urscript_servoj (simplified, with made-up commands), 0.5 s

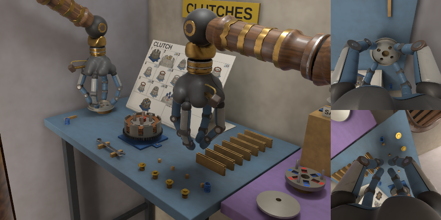R joints 38 51 -99 110 51 -95 -16, 535 -37 933, 0 0 -100, 2 100 0, 24, tips 0 -22 179, 22 0 179, 0 22 178, -22 0 179. L joints 46 78 -121 58 96 -57 -50, 762 489 872, 0 0 -100, -45 89 0, 72, tips 0 44 179, 48 2 180, 2 -48 179, -47 -2 179. Torso joints 515. Base. Camera -146 -354 1307, 80 48 -36, 52 -86 1
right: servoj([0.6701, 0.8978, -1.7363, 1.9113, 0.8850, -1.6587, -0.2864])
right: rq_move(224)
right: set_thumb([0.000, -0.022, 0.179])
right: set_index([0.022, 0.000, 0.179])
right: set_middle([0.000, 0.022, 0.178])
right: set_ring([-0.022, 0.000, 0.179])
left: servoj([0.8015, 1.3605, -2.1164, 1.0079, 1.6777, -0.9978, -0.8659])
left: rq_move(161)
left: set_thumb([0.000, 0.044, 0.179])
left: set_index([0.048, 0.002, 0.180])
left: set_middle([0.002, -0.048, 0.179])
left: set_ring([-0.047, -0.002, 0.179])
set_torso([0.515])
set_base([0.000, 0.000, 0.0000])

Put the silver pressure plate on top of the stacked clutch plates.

right: set_middle([0.000, 0.021, 0.178])
right: set_ring([-0.021, 0.001, 0.178])
left: servoj([0.8058, 1.3787, -2.1218, 1.0281, 1.6871, -1.0006, -0.8576])
left: rq_move(180)
left: set_thumb([0.000, 0.019, 0.167])
left: set_index([0.010, 0.000, 0.162])
left: set_middle([0.000, -0.011, 0.162])
left: set_ring([-0.010, 0.000, 0.161])
